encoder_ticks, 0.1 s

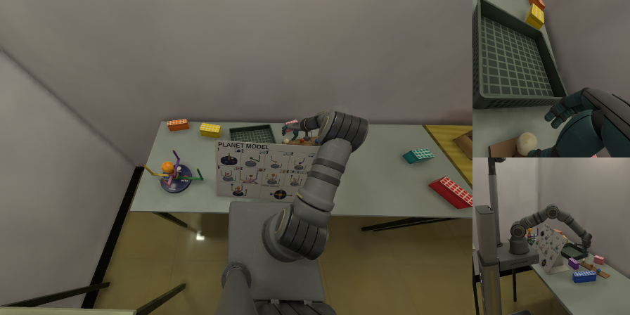R joints 24 52 -1 81 52 48 -109, 555 -111 76, 0 0 -100, 67 74 0, 41, tips 13 13 105, 18 66 106, 4 66 105. Torso joints 575. Base. Camera 8 160 752, 52 1 -86, 2 -100 0
2320,2642,2036,2966,2640,2594,809,41,13,13,105,18,66,106,4,66,105,575,0,0,2048

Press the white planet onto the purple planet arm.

2322,2655,2040,2962,2643,2587,800,41,13,13,105,18,67,105,4,66,106,575,0,0,2048
